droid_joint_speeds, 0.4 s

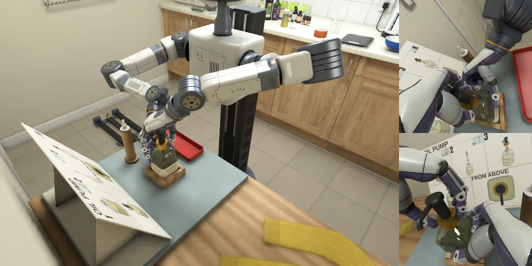R joints 75 21 -87 114 -158 58 -47, 515 143 109, 9 81 -58, 99 -12 -1, 48, tips 15 3 124, 15 89 126, 6 44 74, -10 40 66, -21 39 60. L joints -44 132 46 109 128 -39 -20, 515 157 170, 0 -1 -100, -51 86 -1, 36, tips 15 -19 124, 21 -71 126, 4 -69 126, -12 -69 122, -28 -73 109. Torso joints 578. Base. Camera 866 673 678, -56 -56 -61, -70 71 -1

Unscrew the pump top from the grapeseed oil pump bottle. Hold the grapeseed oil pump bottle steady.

[0.00, 0.00, 0.00, 0.00, 0.00, 0.00, 0.00, 0.66, 0.000, 0.014, 0.000, 0.000, -0.015, 0.000, 0.000, 0.000, -0.003, 0.000, 0.000, 0.000, 0.000, 0.000, 0.000, 0.03, 0.01, -0.03, 0.02, -0.03, 0.03, 0.07, 0.81, 0.002, -0.048, -0.010, 0.000, 0.024, -0.007, 0.000, 0.000, -0.003, 0.000, 0.006, 0.000, 0.000, 0.010, 0.000, 0.000, 0.000, 0.000, 0.000]
